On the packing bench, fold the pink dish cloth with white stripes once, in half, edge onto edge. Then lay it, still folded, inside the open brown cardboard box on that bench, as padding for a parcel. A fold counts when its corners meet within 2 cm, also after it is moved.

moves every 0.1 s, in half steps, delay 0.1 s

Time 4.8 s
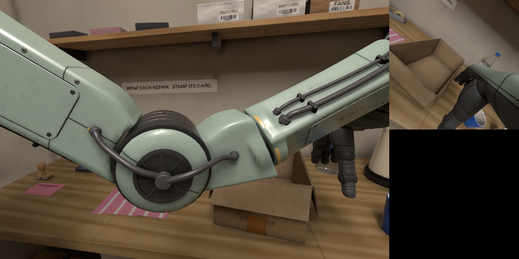C516 R568552345500600500520500598115t519487648i527625649m505626650r484626645e485521304

hold
R500494500
R500482500e500482500
R500464500e500464500
R500452500e500456500
R498452500e502458500
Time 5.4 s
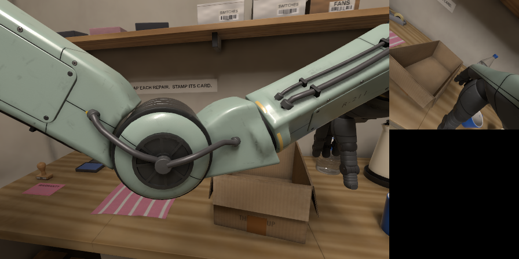C516 R568545345500600500520500598115t519487648i527625649m505626650r484626645e486515304

R498456500e500460500
R500460500e500460500
R500472500e498464500
Re496478500
hold
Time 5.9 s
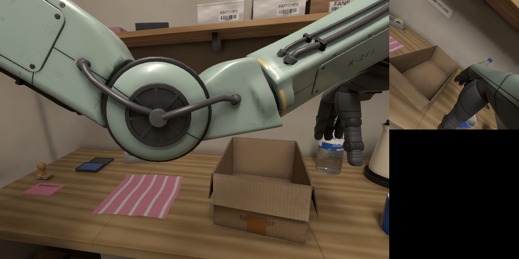C516 R568536345500600500520500598115t519487648i527625649m505626650r484626645e486506304

hold
hold
hold
R481500515500506500500t500502501i500498501m500498500r500498500
R462504532500514500500t500505501i500495501m500494500r500495500
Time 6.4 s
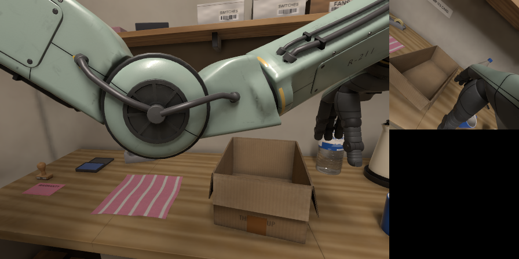C516 R568536345500600500521500598115t519487648i527625649m505626650r484626645e485505304

R442510551500524500500t500508501i500492501m500491500r500492500
R425510565500530500500t500510500i500491500m500490500r500490500
R417512570500532500500t500510500i500490500m500490500r500489500
R419512570500532500500t500510500i500490500m500490500r500489500
R421514570500530500500t500510500i500490500m500489500r500489500
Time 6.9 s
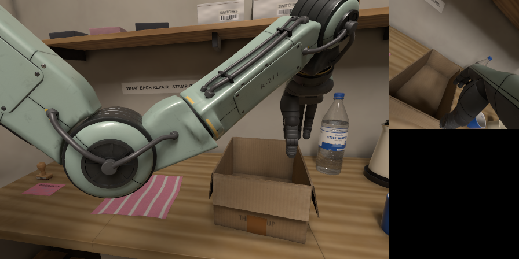C516 R549539361500600500545500589092t520501649i527611650m505612650r484612645e469520310

R421514568500530500500t500511500i500490500m500489500r500490500
R419514570500532502500t500511500i500490500m500489500r500490500
R419512570500532502500t500511500i500490500m500489500r500489500
R421512570500530500500t500510500i500489500m500489500r500489500
R421514568500530500500t500509500i500489500m500489500r500489500
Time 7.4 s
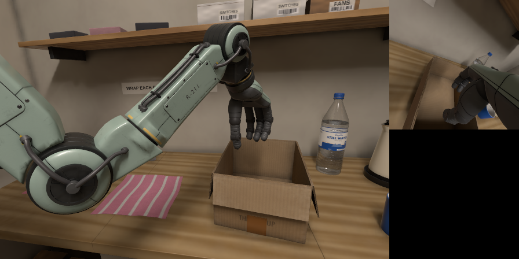C516 R527543380500600500570500572058t520517649i527595650m505594650r484595645e449531317

R419514568500532500500t500509500i500494500m500494500r500494500
R419514570500532500500t500508500i500494500m500495500r500495500
R421518570500532500500t500501499i500496499m500498499r500496500
R423524569500530502500t501511498i500489498m500494499
R425532567502530502500t500501500i500499500m500498500
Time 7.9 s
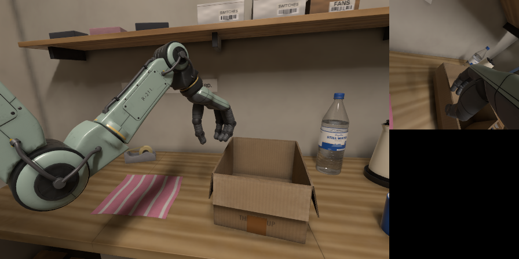C516 R505547399500600499588500547037t520528648i527583650m505584649r484584645e434534324

R427540565502532500500t500503500i500499500
R429552561500532500500t500510498i500495499m500497499
R433560557500532500500t500498500i500502500m500501500
R438568553500532500500
R444574549500532500500t499493502m500502501
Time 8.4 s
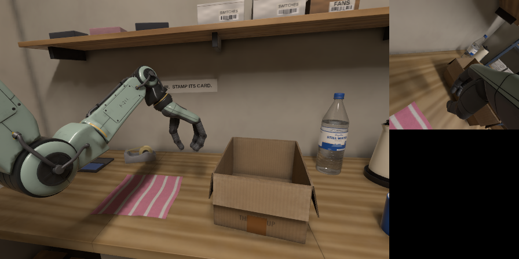C516 R484563417501600500599500515030t520532648i527581649m505582649r484583645e423534333

R448580546502532502500
R454582542502530502500
R460574534500526500500
R469560527500522500500
R477546519502516500500
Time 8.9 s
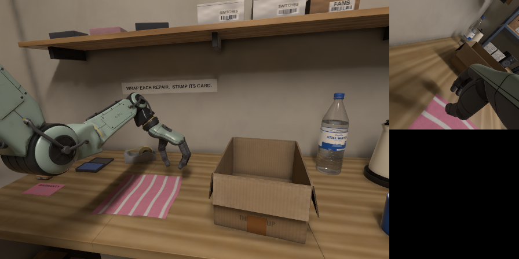C516 R473582427500600499600500490034t519530649i527582650m505583650r484583645e420530342

R483532513502512500500
R492516508
R498504502
hold
hold
hold
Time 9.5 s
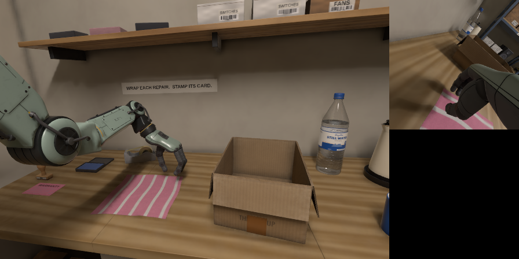C516 R470588429500600500599500483034t519530649i527582650m505583650r484583645e419528346

R502504500
R504508502
R504508502
R504508502
R504510502
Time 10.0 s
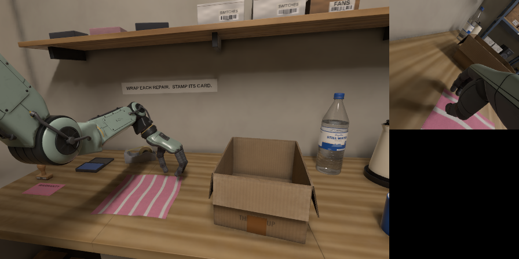C516 R471590430500600500599500483034t519530649i527582650m505583650r484583645e420527347

R504510502
R504510502
R504510502500502500500
R504510502
R504510500
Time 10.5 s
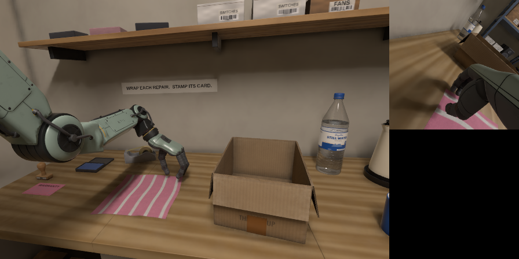C516 R472592430500600500598500482034t519530649i527582650m505583650r484583645e420526348

R502510500
R502510500
R500510500
R500510500
R500510500
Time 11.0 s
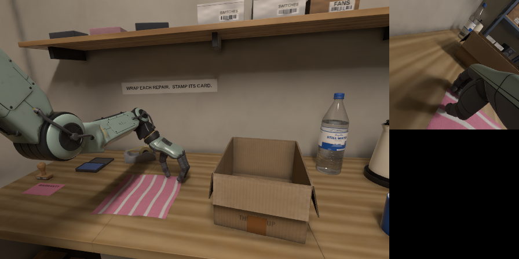C516 R472595430500600500598500483034t519530649i527582650m505583650r484583645e421526349

R500510500
R500510500
R500500500
hold
hold
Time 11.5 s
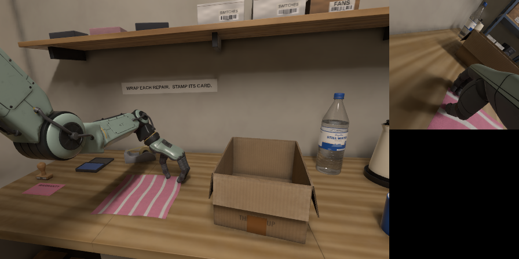C516 R473597430500600500598500482034t519530649i527582650m505583650r484583645e421526349

hold
hold
hold
Rt501502499i500501500
R498502500t501506500i500497500m500496500r500496500
R496504502i500496500m500495500r500495500
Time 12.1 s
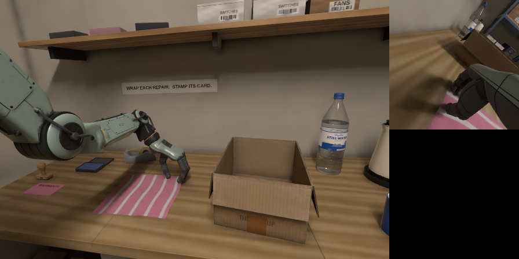C516 R473597430500600500598500483033t519531648i527583650m505582650r484583645e421526349

R494506502t500504500r500495500
R494508500t500505500i500496500m500495500r500495500
R494508500i500496500m500495500r500495500
R494508500t500504500i500496500r500495500
R494508500t500504500i500496500m500495500r500495500
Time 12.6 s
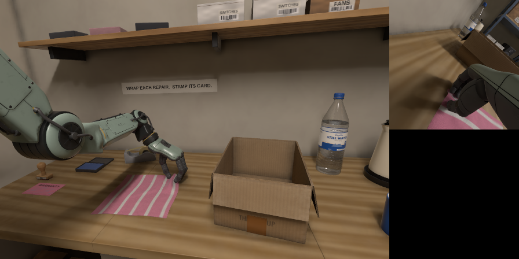C516 R471597431500600500598500483018t519538649i527576650m505574650r484575645e420526349

R494508500t500504500i500496500m500495500r500495500
R494508500t500504500i500496500r500495500
R494508500t500504500i500496500m500495500r500495500
R494508500t500504500i500496500m500496500r500495500
R494508500t500504500i500496500m500496500r500495500
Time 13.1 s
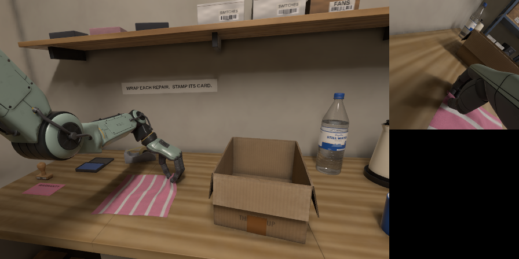C516 R470597431500600500598500483005t519544649i527570650m505567650r484567646e420526349

R494508500t500504500i500496500m500495500r500495500
R494508500t500504500i500496500r500495500
Rt500504500i500496500m500495500r500496500
R496508500t500501500i500495500m500495500
hold
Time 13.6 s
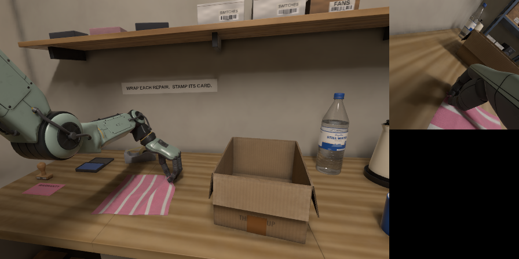C516 R469597431500600500598500482000t519548649i527566650m505562650r484560646e419526349

R496506498t502516495i500492497m500496498
Rt503530488i499485493m501493495
Rt504539482i499480490m501490494
R500506500i499479491
hold
Rm501490495
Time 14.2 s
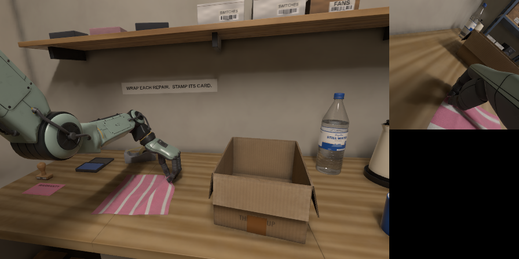C516 R468597431500600500598500483000t519548649i526565651m505561650r484559646e419526349

R500500500
R500494500
R498488498
R494474500
R486464499
R476456503498500498500
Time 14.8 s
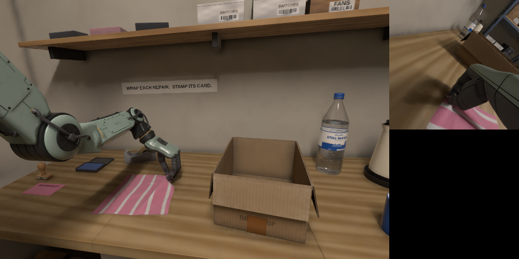C516 R468594431500600500598500482000t519548649i525565651m505561650r484559646e419526349

R464452504498500496500
R454454506498500496500
R448462506498500496500
R444470507498500494500
R438478509498500494500
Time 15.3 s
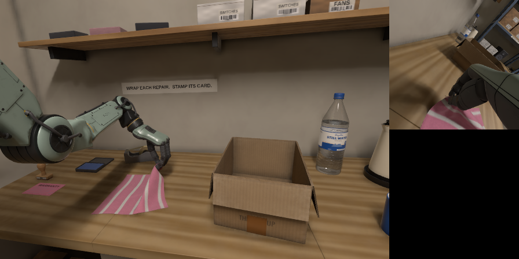C516 R458581432503600499598496483000t519548649i525565651m505561650r484559646e414527348

R436486509498500494500
R434492507498500494500
R434502507498498494500
R438508507498498494500
R448510506498500496500
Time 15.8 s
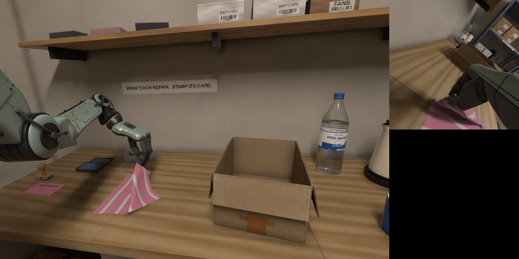C516 R438578434511599498598489484000t519548649i525565651m505561650r484559646e404526351

R464510504
R482508503500500498500
hold
R500500500
hold
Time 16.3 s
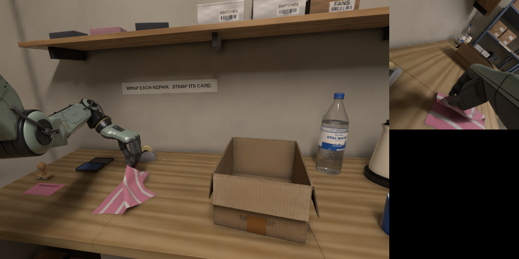C516 R432580435514599498598486483000t519549649i525565651m505561650r484559646e402525352

R498500500
R490504500
R480510501
R470518501
R462526502
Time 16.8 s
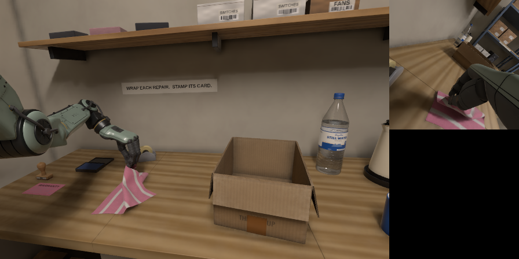C516 R430581435513599498598487483000t519549649i525565651m505561650r484559646e401524352

R462534500
R466536500
R476536501
R484534501
R492528502
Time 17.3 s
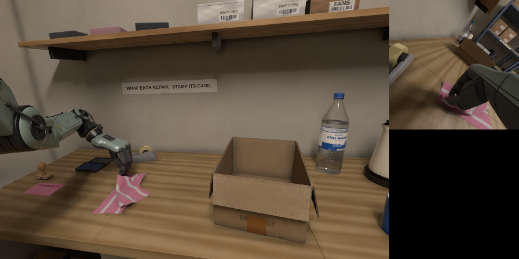C516 R420591436514599498598486483000t519549649i525565651m505561650r484559646e396522355

R498518502
R500510500
hold
hold
hold
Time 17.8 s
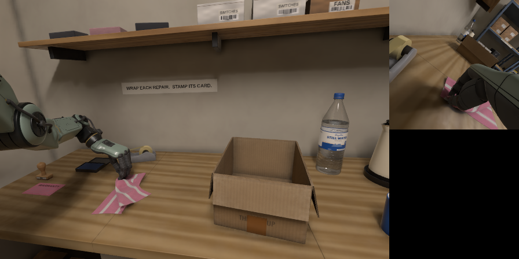C516 R419595436513599498598487483000t519549649i525565651m505561650r484559646e396521356

Rt504533485i501481492m501492496r500501500
Rt503515493i501495496m501503498r499509501
Rt501491499i501514501m501513500r500518500
Rt499479500i499517499m501517500r500522500
Rt500475501i500517500m500516501
Rt499486500i500508499m500511500
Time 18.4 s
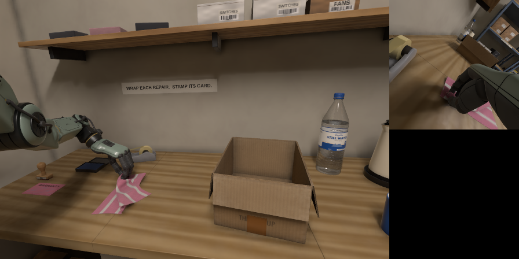C516 R419595436513599498598487483013t520542648i527576651m505572649r484575646e396521356

Rt500496500i500502500
Rt500501500m500502500
hold
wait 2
R500498500
hold
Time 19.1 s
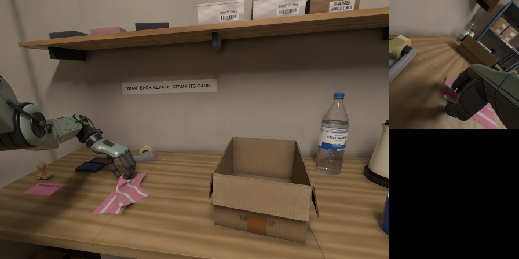C516 R419595436513599498598487483035t520529648i527583650m505583650r484583646e396521356

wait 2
R500498500
hold
R500498500
R500492500
R500478500
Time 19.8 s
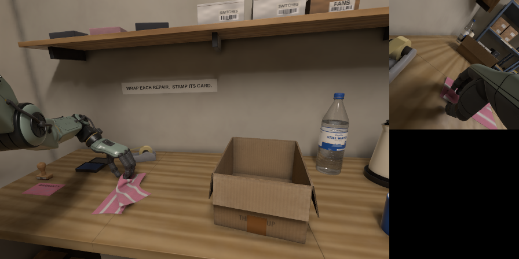C516 R419594436513599498598487483035t520529648i527583650m505583650r484583646e396522356

R504466496500496500500
R508460490500486502500
R515464483500476504500
R521472473500470504500
R528480465500468504500
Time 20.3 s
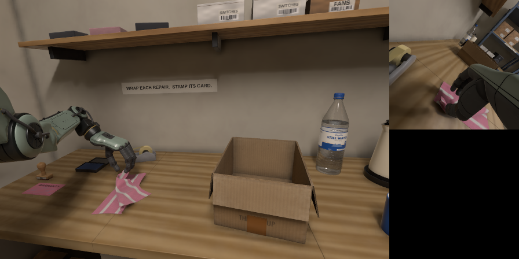C516 R421586434512599499599488493035t520529648i527583650m505583650r484583646e398527348

R534488459500464504500
R538494452500458506500
R540498448498456506500
R544502448498456504500
R544506450498456504500
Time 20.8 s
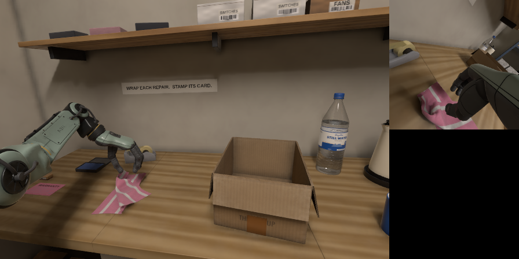C516 R430582423506600501595494529035t520529648i527583650m505583650r484583646e405538324

R542510450498456506500
R540514450498456506500
R540514450498456504500
R534512457498462502500
R525508469498472502500
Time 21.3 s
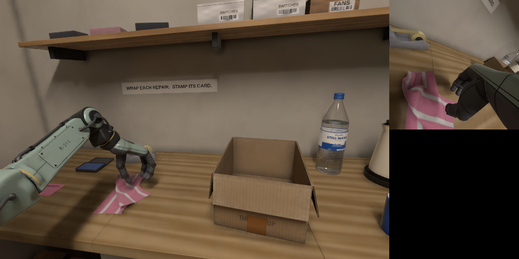C516 R441585409501600500575499566035t520529648i527583650m505583650r484583646e408542301

R515506483500484500500
hold
R500500500500500500500
hold
R500500500
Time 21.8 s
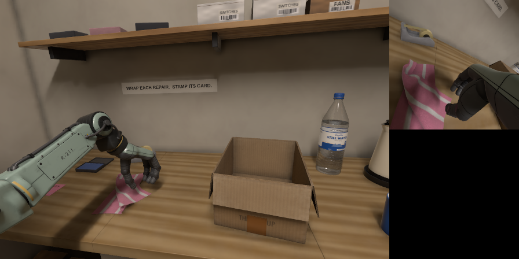C516 R445586404500600500565500576035t520529648i527583650m505583650r484583646e408542296

R500508500
R498520500
R498530500
R498538500
R498536500
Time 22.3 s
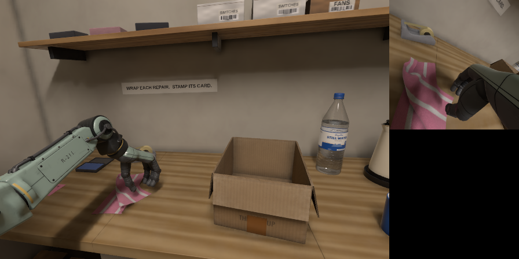C516 R445590404500600500565500576035t520529648i527583650m505583650r484583646e407542296

R500526500
R500516500
R500508500
hold
hold
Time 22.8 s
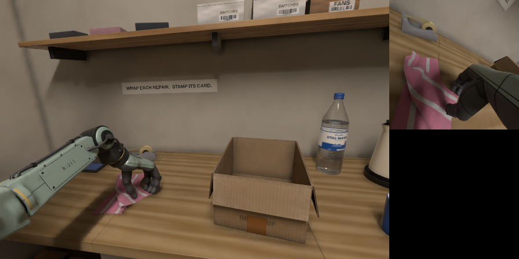C516 R445596404500600500565500576035t520529648i527583650m505583650r484583646e407542295

hold
R500502500t500501500i500498500m500499500r500497499
R498502498t500504500i500495500m500496500r500494499
R496502496
R496504494t500504500i500495500m500496500r500495500
R496504494t500503500i500495500m500496500r500496500
R496506496t500503500i500495500m500496500r500496500
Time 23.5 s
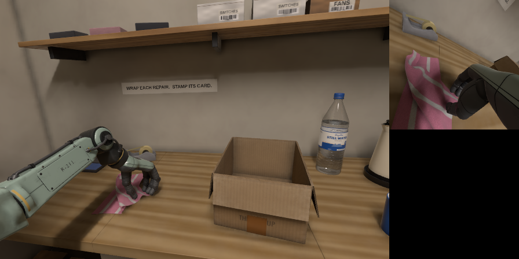C516 R444597404500600500565500576027t520533648i527579650m505579649r484577645e407542294

R496506496t500503500i500495500m500496500r500496500
R494506494t500503500i500494499m500496500r500496500
R494506494t500504500i500494499m500496500r500496500
R494506494t500503500i500494499m500496500r500496500
R494504494t499503500i500496500m500496500r500496500
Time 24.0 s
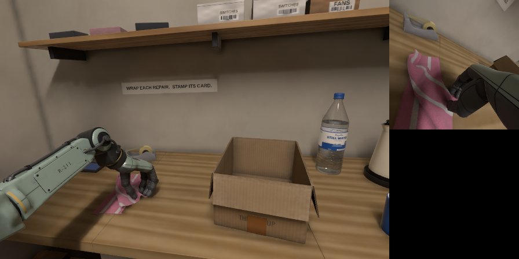C516 R443597403500600500565500576015t520539648i527571650m505572649r484571645e407542293

R496506496t499502501i500497501m500496501r500496500
R496506496t499502501i500497501m500496501r500496500
R494506494t500503500i500495500m500496500r500495500
R494506494t500505500i500493500m500495500r500495500
Rt500505500i500493499m500495500r500495500
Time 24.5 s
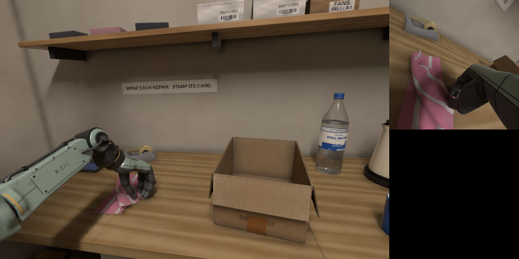C516 R442597402500600501565499576002t520544649i527566651m505565650r484563645e406542291

Rt500504500i500493498m500495500r500496500
Rt500504500m500495500
R498508498t501516495i499489496m500496498
Rt503529489i498483493m501492496
Rt505539482i498478490m501490494
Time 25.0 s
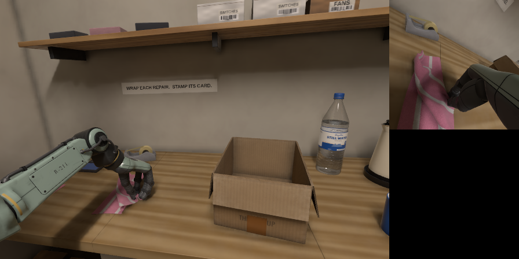C516 R442596401500600500565500576000t519544650i528560650m505561650r484559645e407542292

hold
hold
R502508498t505537483
R500498500
R498492498500502500500
R494484496500508500500
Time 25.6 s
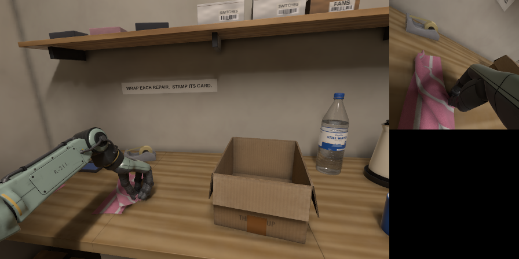C516 R442596401500600500565500576000t519546649i527562651m506560649r484558645e406542291

R488472493502514502500
R482468491502522502500
R476470489502528500500
R472476489502532498500
R472482489502534500500
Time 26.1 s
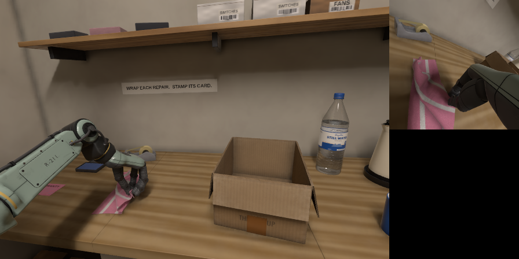C516 R438590399499600502577500564000t519546649i527562651m506560649r484558645e407542291

R472486489502534500500
R471488487502534500500
R471492487502534500500
R471494487500534500500
R470496489500532500500
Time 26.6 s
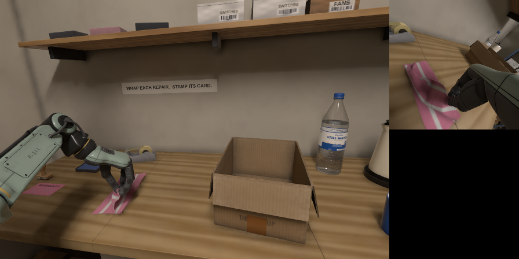C516 R430586396501600505593498536000t519546649i527562651m506560649r484558645e407542293

R470500489502532500500
R471504487502534500500
R473504487502534500500
R474506489500530500500
R480506493500522500500
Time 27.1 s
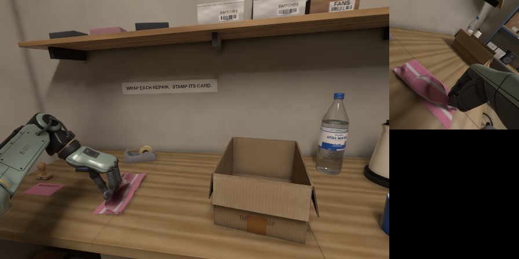C516 R422586392504600507600496501000t519546649i527562651m506559649r484558645e406542300

R488504495500514500500
hold
hold
R500500500
hold
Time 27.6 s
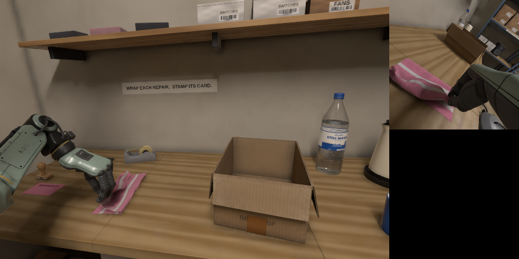C516 R419587391504600507600496493000t519546649i527562651m506559649r484558645e406542302

R496502498500502500500
R490504494502506500500
R483510487500508498500
R475520481
R473524483498502500500
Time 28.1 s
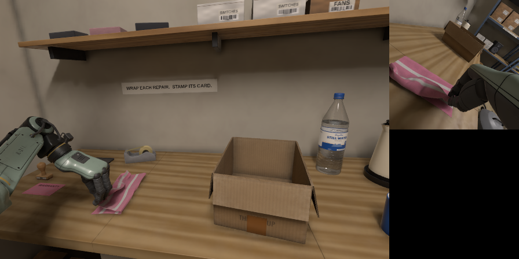C516 R416589388506600507599495489000t519546649i527562651m506559649r484558645e405542301

R479526487496504500500
R488524491496504500500
R494520498496504500500
R498512500496502500500
hold
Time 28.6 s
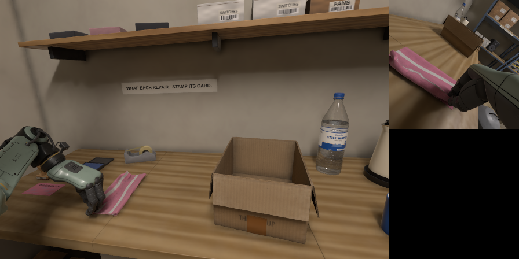C516 R413595386506600504599494486000t519546649i527562651m506559649r484558645e405542302

R500500500
hold
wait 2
Rt505532486i499481492m500494497r500502501
Rt502513494i500500499m500507499r500510501
Rt501489499i499515501m500516500r499524502
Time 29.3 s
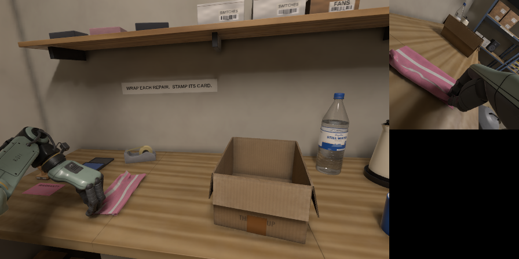C516 R413595386506600503599494486000t519547649i531560650m505560649r484560646e405542303

Rt501479500i497518499m500520501r500519500
Rt501475502i498521500m500517501r501510499
Rt500487501i499514499m500511501r501507499
Rt500497500i500507500m500505500r500506499
hold
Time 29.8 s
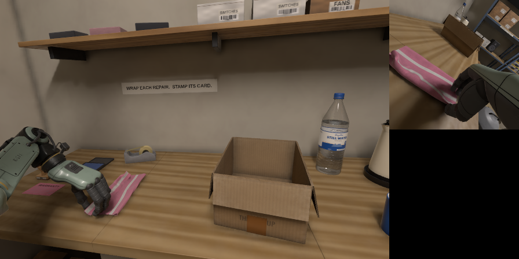C516 R413595386506600503599494486039t520526649i527585650m505584650r484583646e405542303

hold
Ri500499500
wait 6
R500498500
hold
R500498500
R500498500
